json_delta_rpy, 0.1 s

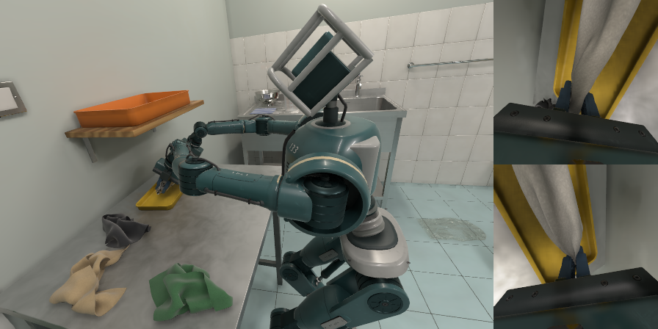R 702 -261 880, 59 9 -80, 79 11 60, 5. L 668 -27 879, 59 9 -80, -80 -12 -59, 18. Base. Camera 64 645 1330, 29 -86 -42, -96 -27 -10

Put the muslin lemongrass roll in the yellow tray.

{"right": {"position": {"x": 0.1, "y": 0.0, "z": -0.6}, "rotation": {"roll": 0.0, "pitch": 0.3, "yaw": 0.0}, "grip": 0.00}, "left": {"position": {"x": 0.1, "y": 0.0, "z": -0.6}, "rotation": {"roll": -0.2, "pitch": 0.3, "yaw": 0.0}, "grip": 0.09}}
